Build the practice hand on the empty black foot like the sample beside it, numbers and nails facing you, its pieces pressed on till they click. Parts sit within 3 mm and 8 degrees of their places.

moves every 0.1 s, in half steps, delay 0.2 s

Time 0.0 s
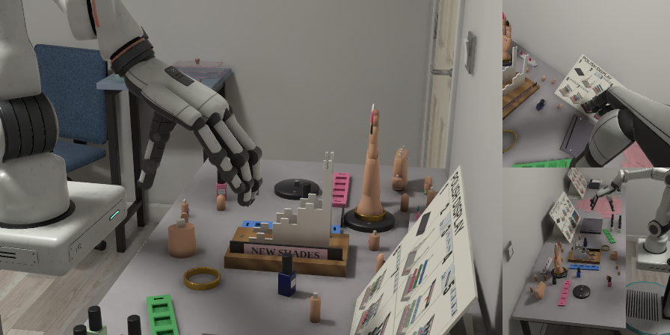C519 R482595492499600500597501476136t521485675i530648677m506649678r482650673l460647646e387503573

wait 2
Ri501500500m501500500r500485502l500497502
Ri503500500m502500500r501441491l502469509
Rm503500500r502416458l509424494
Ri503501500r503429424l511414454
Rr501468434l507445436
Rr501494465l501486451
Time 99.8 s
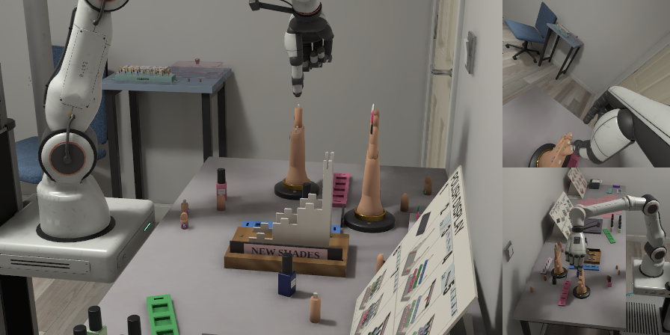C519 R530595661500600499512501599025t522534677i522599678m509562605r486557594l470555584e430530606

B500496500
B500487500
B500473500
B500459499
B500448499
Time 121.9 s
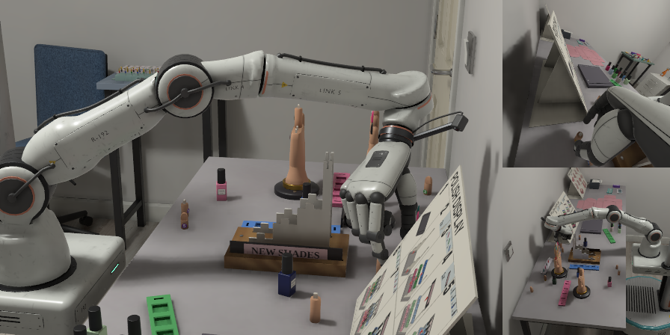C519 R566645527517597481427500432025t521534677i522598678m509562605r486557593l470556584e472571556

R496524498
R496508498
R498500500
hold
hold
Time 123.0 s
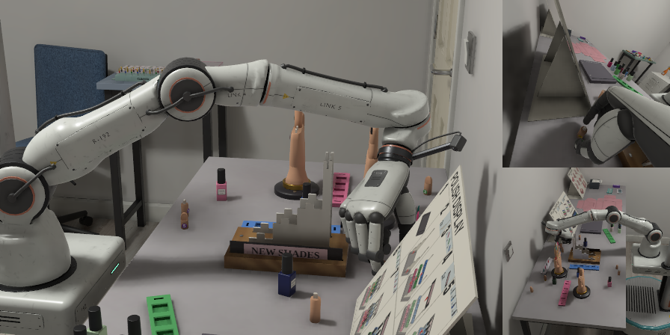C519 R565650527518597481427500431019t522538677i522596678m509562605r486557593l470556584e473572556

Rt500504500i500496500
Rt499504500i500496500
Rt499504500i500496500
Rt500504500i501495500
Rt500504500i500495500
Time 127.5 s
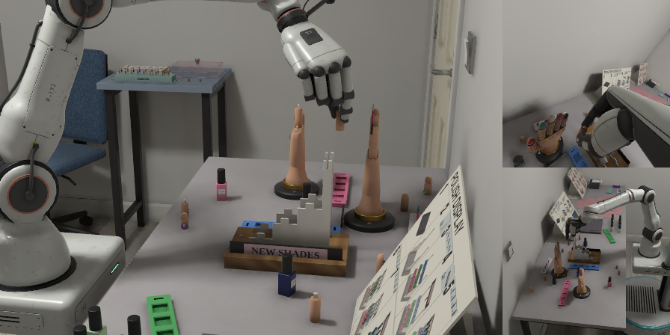C519 R545593604522597512552499414003t522550676i522584678m510564589r486561580l469560572e423532566

R473482597504448500500
R473486597504448500500
R475490595504448498500
R475494599504446498500
R475500599502448500500
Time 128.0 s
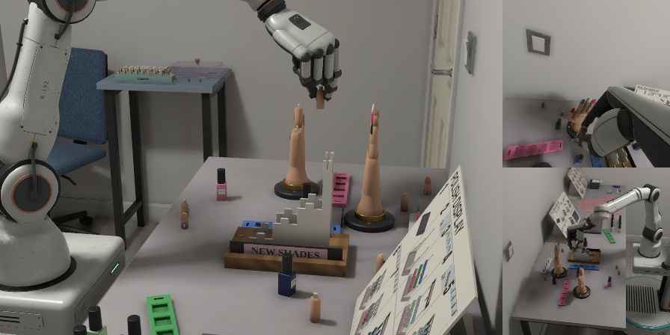C519 R538590629514597520583499445003t522550676i522584678m510564589r486561580l469560572e417531565

R477506599502448500500
R480524589504452500500
R482540577504458500500
R488548547504474500500
R495546520504488500500
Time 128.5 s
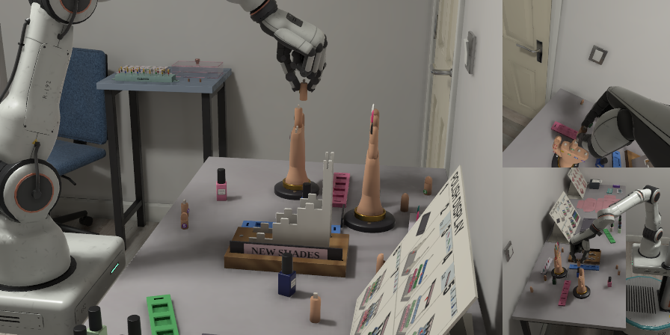C519 R531595654503597523599500487003t522550676i522584678m510564589r486561580l469560572e418532569

R498530502
R500512496
R500502496
R500498498502500500500
hold
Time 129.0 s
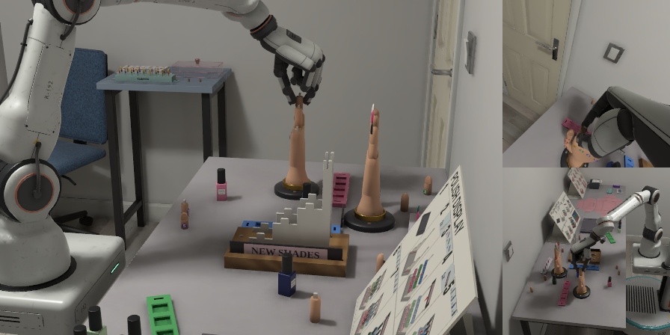C519 R530602657502597525600500493003t522550676i522584678m510564589r486561580l469560572e419532569

hold
R500510496
R500522494
R500524494
R498518496
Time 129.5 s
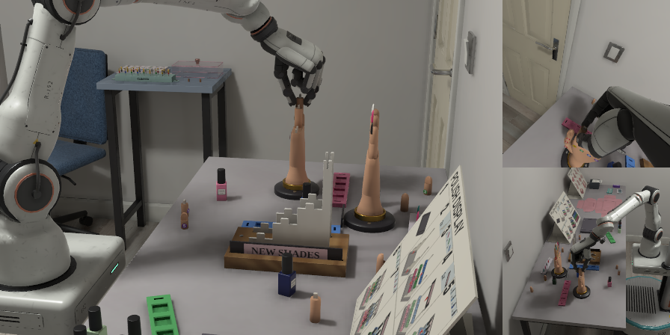C519 R531606657502597525600500493003t522550676i522584678m510564589r486561580l469560572e419532569

R498512498
R498510498
R498506498
hold
hold
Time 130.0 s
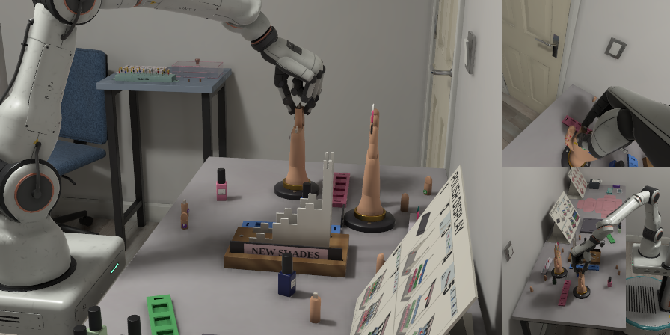C519 R531609657502597526600500493003t522550676i522584678m510564589r486561580l469560572e419532569

hold
Rt500505499i501495499
Rt500501500i500499500
Rt500499500i500501500
Rt500498500i500501500
Rt500498500i499502500
Rt500497500i499503500
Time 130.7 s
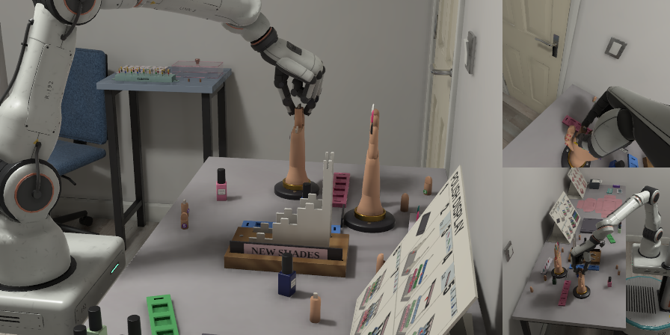C519 R531609657502597526600500493006t522548677i522586679m510564589r486561580l469560572e419532569

Rt500492500i499508500m500497504r500497504l501497503
Rt500488500i500512500m500497506r500498504l500498504
Rm499499511r500497509l501497508
Rm499500509r500500506l500499505
Rm500500506r500499504
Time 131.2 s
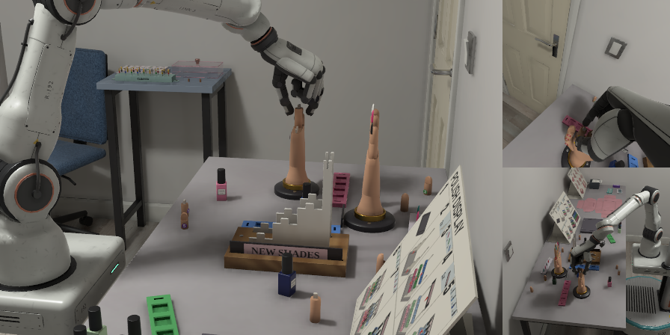C519 R531609657502597526600500493019t521538677i522596679m510561594r486559584l469557576e419532569

Rm500500503r500500503l501500502
Rm500500503r500500503l501500502
Rm500500503r500500503l501500502
R498486498498502500500m500501503r500500503l500500503
R498466500492502500500r500499502
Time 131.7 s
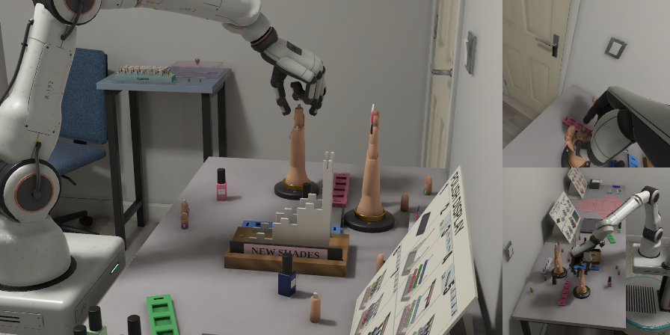C519 R531609657502597526600500493024t521534677i522599679m509561603r486558591l470556582e419532569

R506456502484500501500
R518460505478498501500
R530474507474498503500
R540486506470500503500
R534502504476500501500
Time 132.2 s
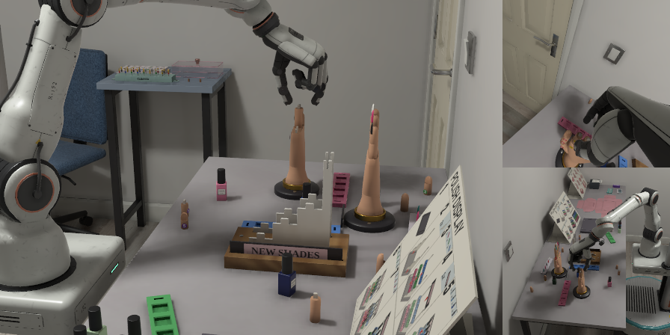C519 R533601657501599513600500492025t521534677i522599679m509562605r486557593l469556584e425536576

R516512501488500501500
R502516498
R498518498
R498526498
R498540498
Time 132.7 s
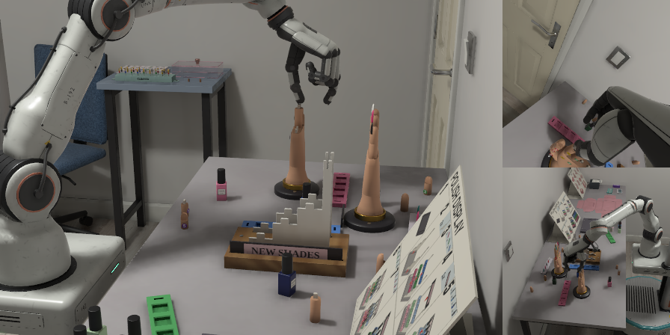C519 R539602657500600500600500492025t521535676i522599679m509562605r486557593l469556584e431541583

R500546498t500498501
R502546498
hold
Rt501497502
hold
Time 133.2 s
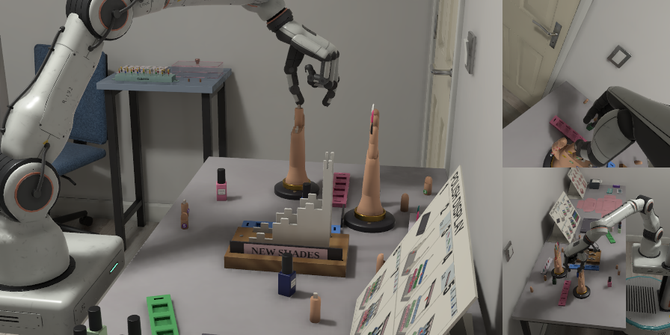C519 R538603658498600501600502493023t520536676i522599679m509562605r486557593l469556584e431541583

R502526496t502497502
R502494496t502496502
R501472486498504494500
R498462466500510494500
R493462436500518496500t499501499
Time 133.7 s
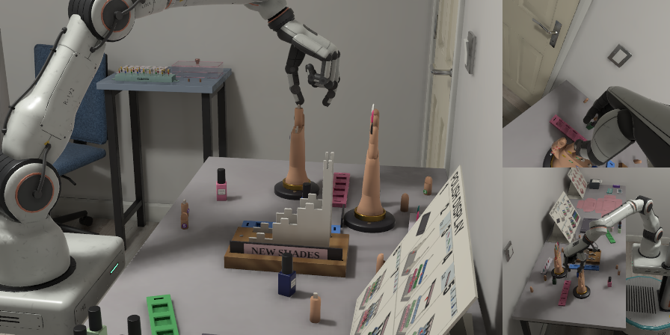C519 R539601657498600500600502491027t522533678i522599679m509562605r486557593l469556584e431542583

R492474412500524498500t499502499
R491482396500530500500
R491486392500532500500
R491490392498532500500
R491492390498530502500
